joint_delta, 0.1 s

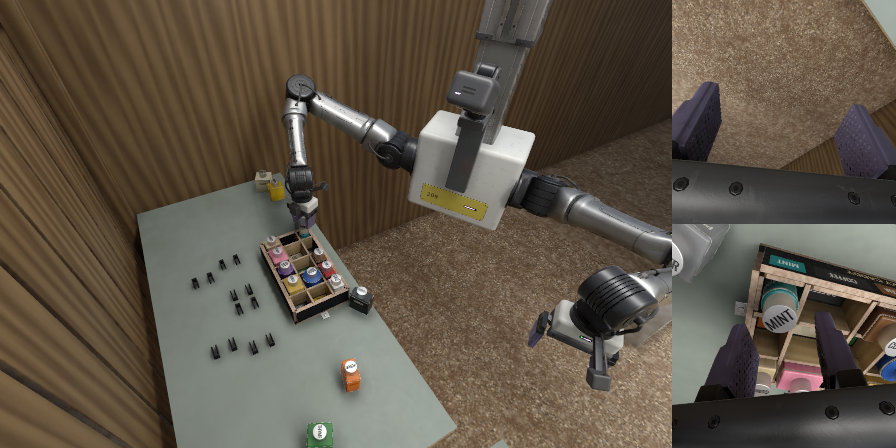R joints -3 110 -13 133 95 -65 46, 325 -422 134, 1 0 -100, 10 99 0, 48. L joints 116 52 -97 92 106 -103 41, 529 330 334, 0 0 -100, 0 -100 0, 94. Torso joints 242. Camera 1013 119 961, -61 -37 -70, -52 86 0

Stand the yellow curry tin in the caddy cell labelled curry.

R626559319491529558319500 L500500500501500499501500
